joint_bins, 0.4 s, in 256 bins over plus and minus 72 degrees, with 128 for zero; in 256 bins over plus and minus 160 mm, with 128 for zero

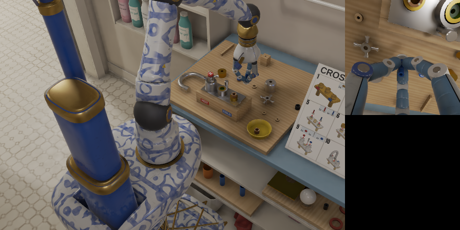R joints -22 24 -36 110 17 52 -96, 475 -56 860, -1 -1 -100, 28 96 -1, 4, tips 0 -11 146, 7 4 146, -10 6 146. Torso joints 432. Base. Camera -485 -652 1799, 49 52 -70, 65 -76 -10

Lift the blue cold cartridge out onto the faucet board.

135 147 134 107 136 131 127 0 128 130 127 126 127 127 131 126 126 128 128 128 128
